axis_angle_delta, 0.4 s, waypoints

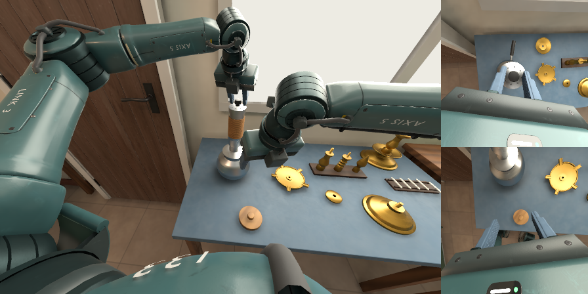R 393 24 268, 30 17 -94, 47 -88 -1, 69. L 578 127 350, 47 -2 -88, -3 -100 1, 34. Base. Camera 109 28 548, 72 25 -65, 33 -95 0

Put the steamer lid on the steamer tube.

right rotation: -0.11 0.99 0.03 0.1
left position: -0.6 0.3 3.1
base: 0.0 0.0 0.0
